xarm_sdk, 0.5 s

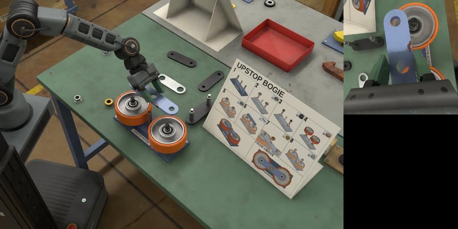R 186 -535 171, -31 -58 -75, -88 48 -1, 48. Base. Camera -725 -828 1229, 61 15 -78, 24 -97 0
arm.set_servo_cartesian([185.8, -535.3, 171.4, -179.4, -41.4, -119.3])
arm.set_gripper_position(433)
base.move(0.0, 0.0, 0.0)

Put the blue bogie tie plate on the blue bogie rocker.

arm.set_servo_cartesian([143.3, -534.9, 148.3, -179.3, -41.4, -120.6])
arm.set_gripper_position(314)
